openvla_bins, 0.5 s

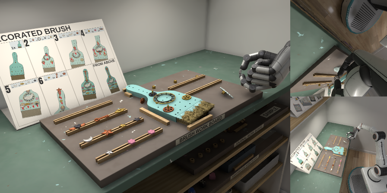R 326 -86 920, -85 -3 52, -18 95 -25, 4, tips 25 48 155, 25 83 157, 9 64 89, -14 61 80, -31 59 72. Base. Camera 1205, -4 -91 -41

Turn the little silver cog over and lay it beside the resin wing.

128 133 130 78 148 179 1 128 128 128 128 128 128 128 128 128 128 128 128 128 128 128 128 128 128
